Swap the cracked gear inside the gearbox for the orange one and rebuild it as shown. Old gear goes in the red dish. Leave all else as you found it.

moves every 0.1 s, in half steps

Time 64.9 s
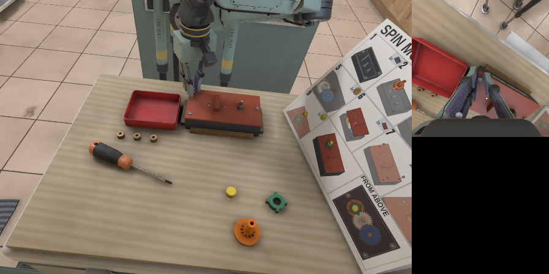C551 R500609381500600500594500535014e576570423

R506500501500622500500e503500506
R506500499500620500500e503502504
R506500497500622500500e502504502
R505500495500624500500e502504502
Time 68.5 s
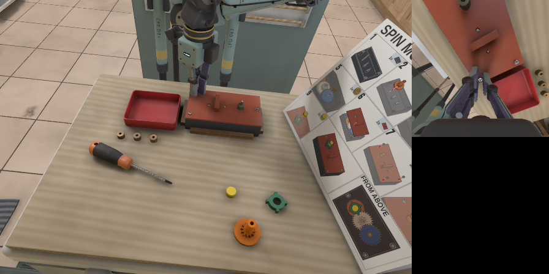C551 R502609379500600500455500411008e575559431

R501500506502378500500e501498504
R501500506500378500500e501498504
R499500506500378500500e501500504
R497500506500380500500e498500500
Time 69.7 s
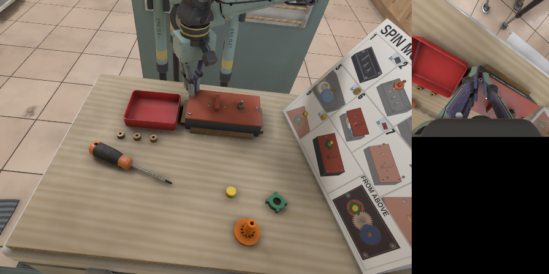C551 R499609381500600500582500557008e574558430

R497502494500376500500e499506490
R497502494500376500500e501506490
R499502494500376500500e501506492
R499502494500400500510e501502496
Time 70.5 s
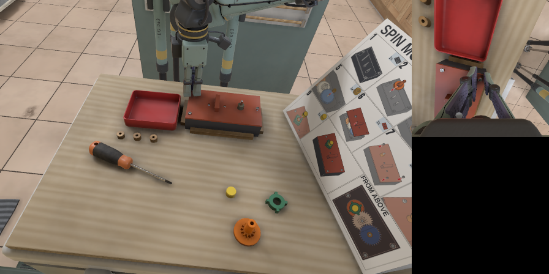C551 R499609379500600500483500599014e574559428

R501500504500570502500
R501500506500608500500e512570458
R503500506500620500500e508550471
R503500504500620500500e503514496
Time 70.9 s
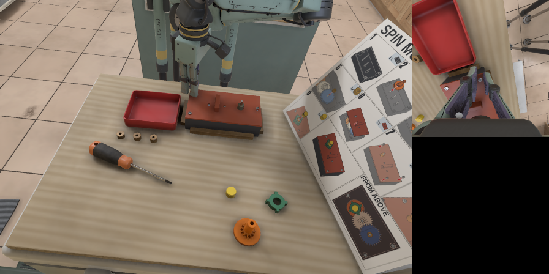C551 R499609380500600500548500588014e576569423

R505500505500622500500e502508502
R506500503500622500500e502510500
R506500501500622500500e505504505
R506500501500620500500e503496510
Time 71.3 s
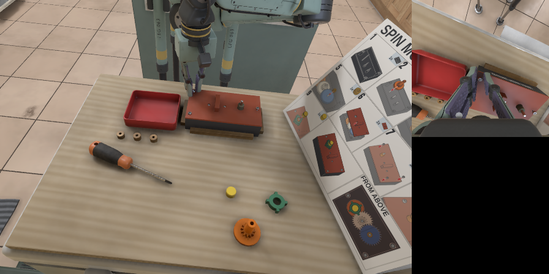C551 R500609381500600500598500518014e576570423

R506500501500622500500e503500506
R506500497500622500500e503500504
R505500495500624500500e502502502
R503500496500620500500e502502502
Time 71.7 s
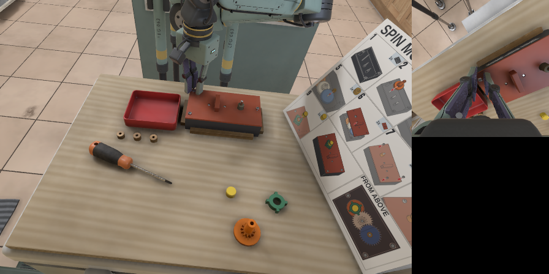C551 R501609381500600500575500434014e577570424

R503500496500622500500e501496504
R503500494500622500500e501494504
R501500494500624502500e499492504
R499500494500624502500e496490503
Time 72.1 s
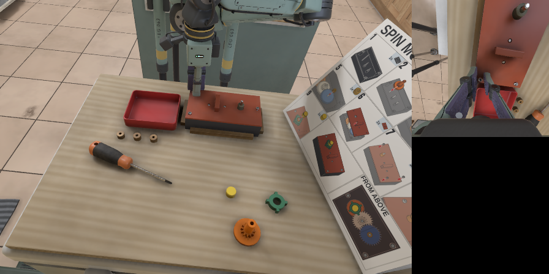C551 R502609379500600500495500400014e577570425

R497500494500622500500e496490499
R495500495500624500500e496488499
R495502495500624500500e497500492
R496500497500622500500e499502492
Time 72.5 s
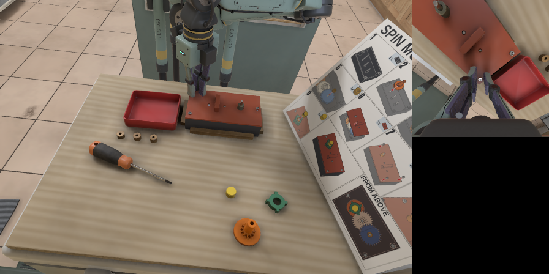C551 R501609378500600500419500442014e576568424

R494500499500622500500e500496498
R494500499500622500500e499498496
R494500501500622500500e501510490
R494500501500600502500
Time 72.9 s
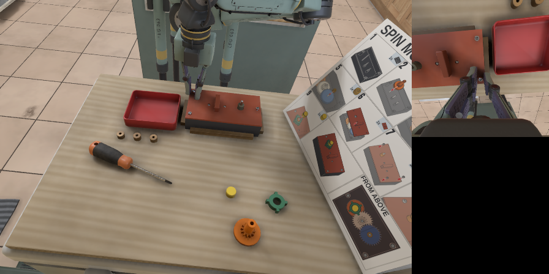C551 R500609378500600500401500517014e575569422

R496500501500552500500
hold
hold
R502500500500498500486
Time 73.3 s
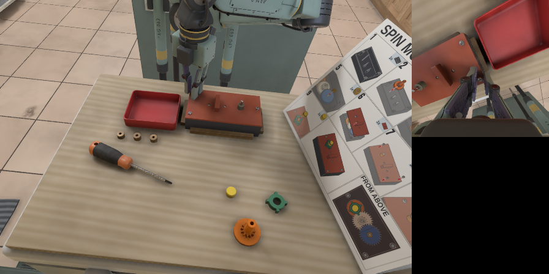C551 R499609378500600500413500549014e575572420

Re501494506
R500500500
hold
hold
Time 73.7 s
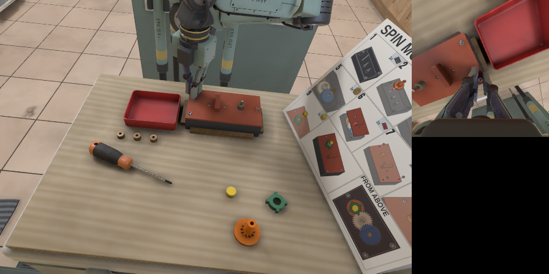C551 R499609378500600500413500548009e576571421

hold
R500500500500496500500
R502500500500456500500
R504500499500408500500e497448539
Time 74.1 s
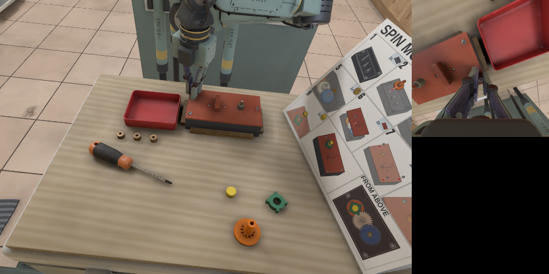C551 R500609378500600500407500537008e575569422

R506500501500384500500
R506500501500378500500e495456537
R506500503500380500500e497476525
R504500503500378500500e500488514
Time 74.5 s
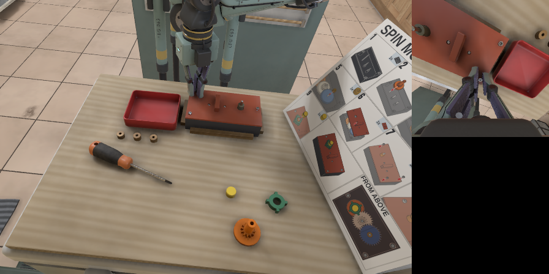C551 R501609378500600500407500463008e574559430

R505500505500376500500e501500508
R503500506500378500500e503506504
R503500506502378500500e501500506
R501500506502378500500e503498506
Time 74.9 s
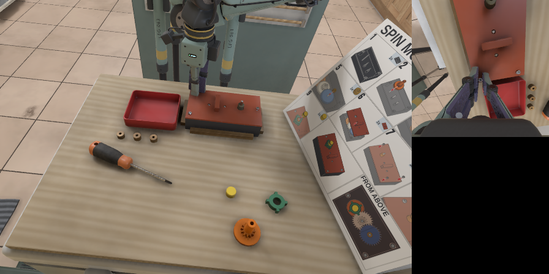C551 R502609379500600500482500402008e575559431

R499500506500378500500e503500504
R499500506500378500500e500500502
R497500504500380500500e500500502
R497502504500380500500e500502498
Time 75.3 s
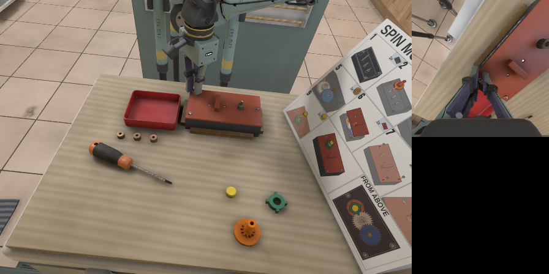C551 R501609380500600500565500424008e575559432

R494502503500382500500e501504494
R494502503500384500500e499502494
R494502501500384500500e497500494
R494502499500380500500e497498496
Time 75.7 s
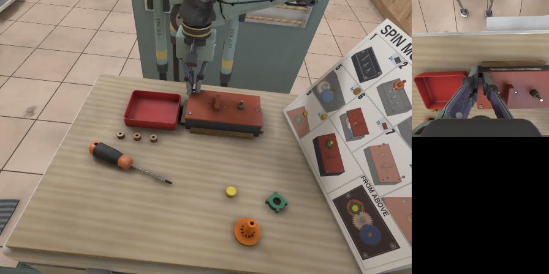C551 R500609381500600500600500500008e575559431

R494502499500376500500e497496494
R496502497500380500500e497498494
R496502497500378500500e499502492
R497502494500380500500e499504490
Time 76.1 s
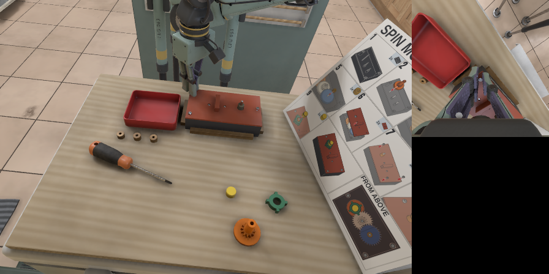C551 R499608380500600500562500579008e574559430

R497502494500378500500e501504490
R499502494500376500510e497498496
R499502496500412502506e496494503
R500502498500462502500
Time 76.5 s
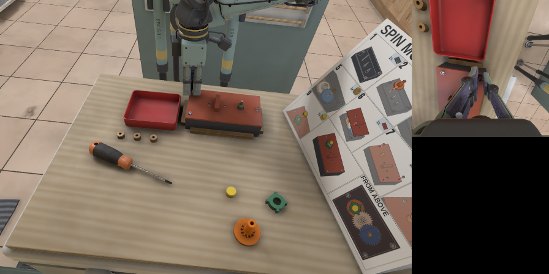C551 R499609379500600500487500599013e574558429

hold
R502500500500502500500
R500500502500536500500
R501500504500584500500e512554468
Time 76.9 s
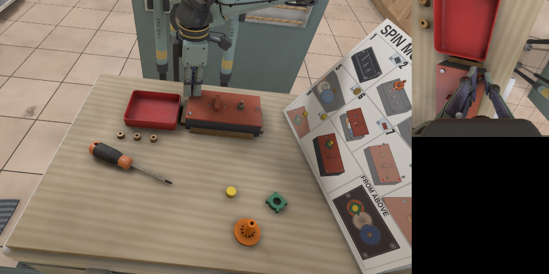C551 R499609379500600500492500600014e574559428

R501500506500614500500
R503500506500622500500e508548473
R503500506500622498500e505514495
R505500505500624498500e502508498
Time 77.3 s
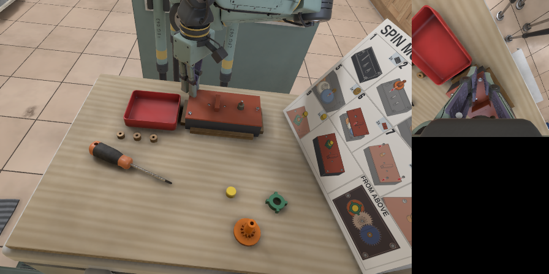C551 R499609381500600500571500571014e576569423

R504500503500624500500e502508502
R506500501500624502500e503504506
R506500499500622500500e505498509
R506500499500622500500e503500506
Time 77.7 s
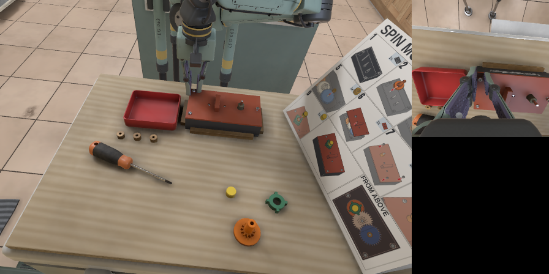C551 R500608381500600500599500489014e577570424

R506500497500622500500e503502504
R506500497500624500500e503502504
R505500495500624500500e500498502
R503500494500622500500e500496502
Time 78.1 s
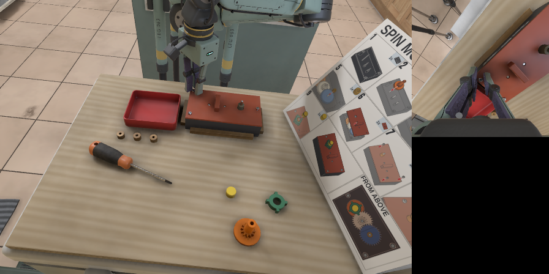C551 R501609381500600500563500422014e577571424

R501500494500624500500e500494502
R499500494500622500500e498490502
R499500494500624500500e499488504
R497500494500624502500e498490502
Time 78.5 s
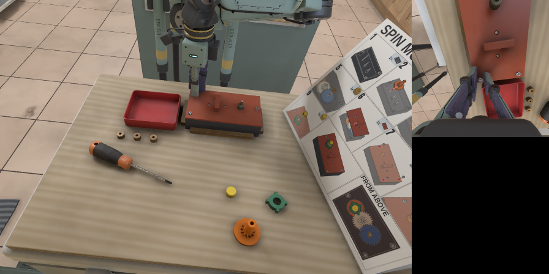C551 R502609379500600500466500406014e576569425

R497500494500620502500e498494500
R495500495498624500500e497502492
R494500497498622500500e497502490
R494498499500626500500e495494495
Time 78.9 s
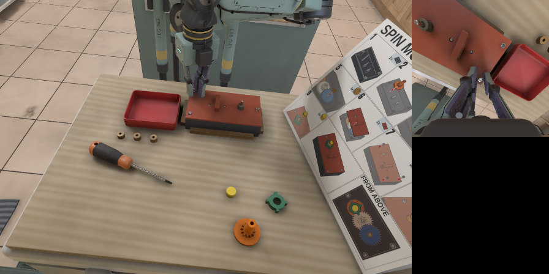C551 R501609378500600500406500467014e576568424

R494500501500624500500e497496496
R494500501500622500500e498508488
R496500501500586500500
R498500500500538500500
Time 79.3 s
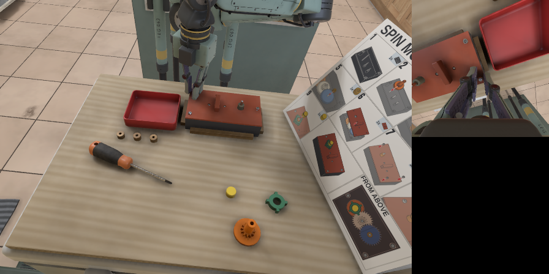C551 R500608378500600500409500542014e576570421

hold
hold
R500500500500500500486
hold
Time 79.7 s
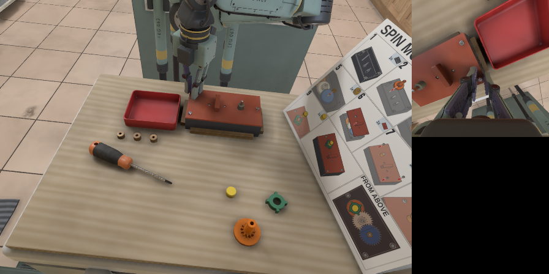C551 R499608378500600500413500549014e576571421

hold
hold
hold
hold
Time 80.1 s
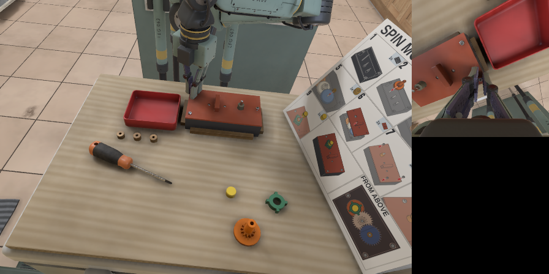C551 R499608378500600500413500549008e576571421

R500500500500498500500
R502500500500464500500e498474518
R504500499500416500500
R506500499500386498500
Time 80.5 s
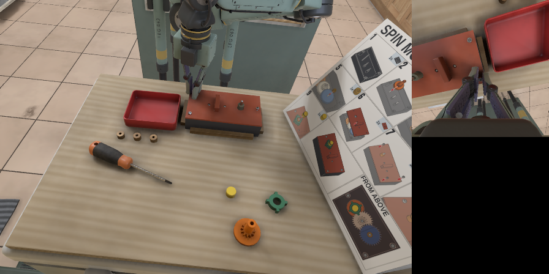C551 R500608378500600500403500523008e575566425

R506500501500378500500e493456535
R506500501500378500500e495474525
R506500503500376500500e500490514
R505500505500376500500e501498508
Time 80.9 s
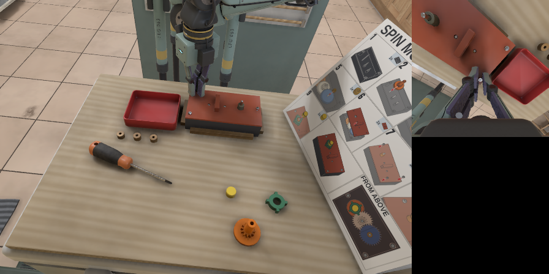C551 R501608378500600500422500438008e574559430

R503500506500378500500e503504504
R503500506500380500500e502506502
R501500506500378500500e501502504
R499500506500378500500e501498504
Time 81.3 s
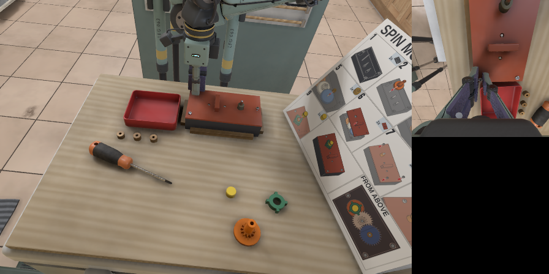C551 R502608380500600500500500400008e575559431

R499500506500376500500e501496506
R497500504500378502500e501498504
R497500504500384502500e498500500
R494498503500382500500e499502494
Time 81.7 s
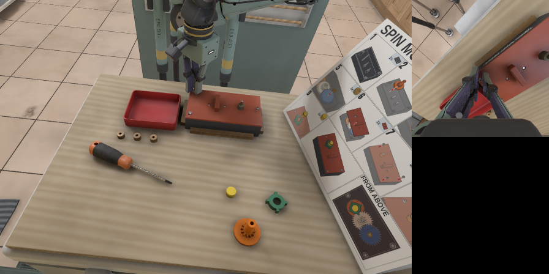C551 R501608381500600500577500437008e575559432

R494498503500384500500e499504492
R494498501500384502500e499502494
R494498501500378502500e497498496
R494500499500378500500e497496494
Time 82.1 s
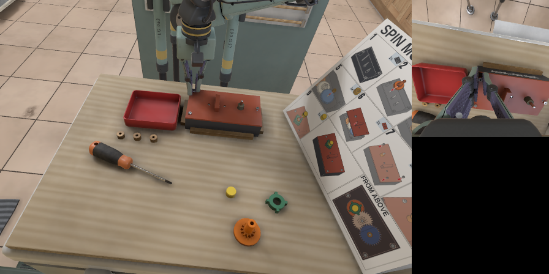C551 R500608381500600500598500518008e574559431

R494500497500378500500e497496494
R496498497500376500500e497498494
R497498494500378500500e497500492
R497500494500378500500e499504490
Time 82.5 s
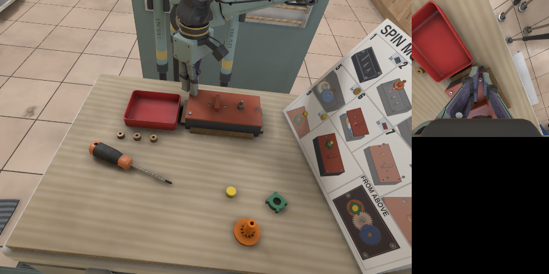C551 R499608380500600500547500588008e574558430

R499500494500378500500e501504492
R499500496500406500500e499502496
R500500498500452500500
hold
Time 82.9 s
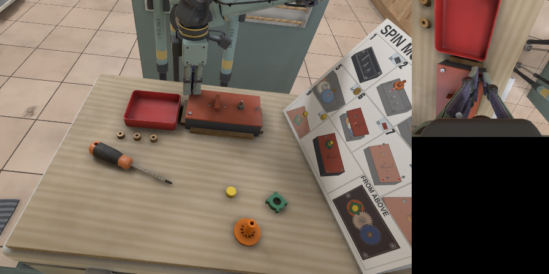C551 R499608379500600500483500599008e573558429

hold
R500500500500500500510
R500500500500500500508
hold
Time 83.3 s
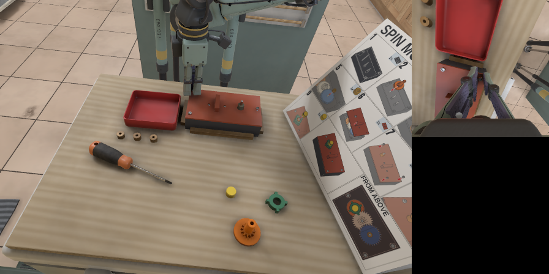C551 R499608379500600500483500599015e573558429

hold
hold
hold
R500490500500520500500
R500480498500544500503
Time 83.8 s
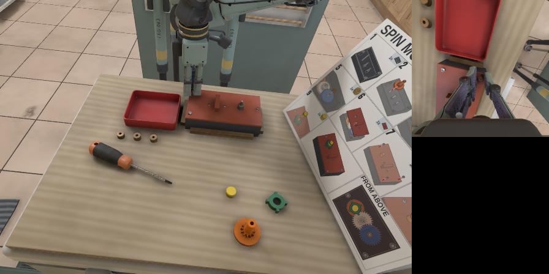C551 R499607379500600500488500599016e574559428

R499478494500574500500
R499484490500598500500
R500488488500610500500e500530468
R500490486500612500500e494502485
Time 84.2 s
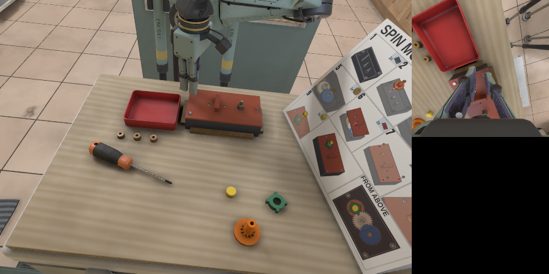C551 R499603377500600500552500586019e574566421

R500492486500614500500e491490491
R500494484500614500500e494500487
R500494482500614500500e494500487
R498494482500616500500e492496487
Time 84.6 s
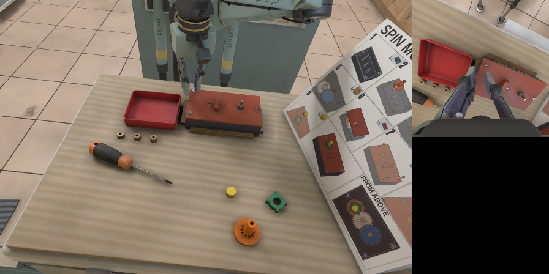C551 R499602374500600500598500519019e573566419

R498496482498614500500e493492493
R500498482498616500500e494502489
R500498482498614500500e496508484
R500498482500616500500e494500489
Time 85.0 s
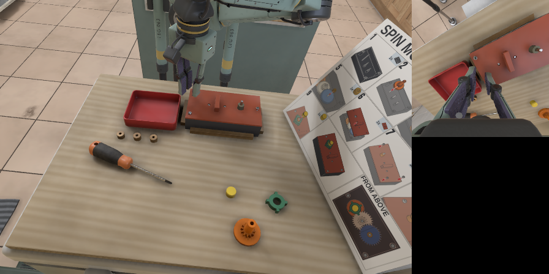C551 R498601370500600500579500439019e572566416

R500500482500612500500e494488497
R500500482500616500500e495496493
R500500482498614500500e494502489
R500502482498616500500e495500491
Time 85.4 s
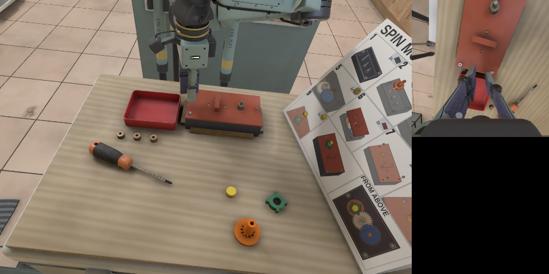C551 R498601366500600500508500400019e571565414

R498502482500616500500e495498491
R498502482500616500500e494504487
R500504482500616500500e496504488
R500506482500616500500e496504488
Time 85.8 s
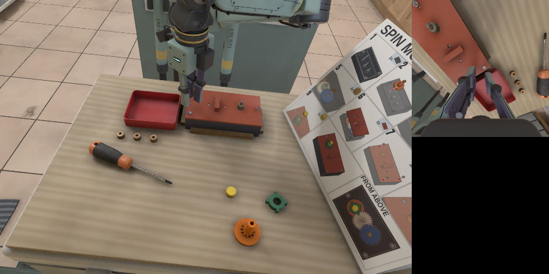C551 R498602363500600500431500428019e569565412

R500506482498614500500e497504490
R500508484498614500500e496498497
R498510486500612500500e499508492
R499512490500604500500e497502494
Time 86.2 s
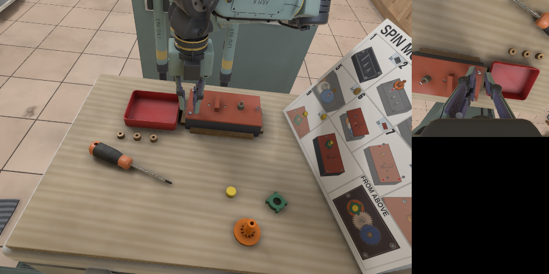C551 R498603359500600500400500501019e569566410

R499514492500590500500e501510494
R502514498500568500500e503520492
R500518500500540500500
R500520500
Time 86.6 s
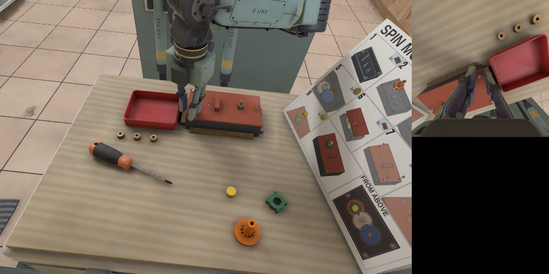C551 R498607358500600501414500550019e569570408

R500514500
R500504500
hold
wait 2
R500502500500500500495
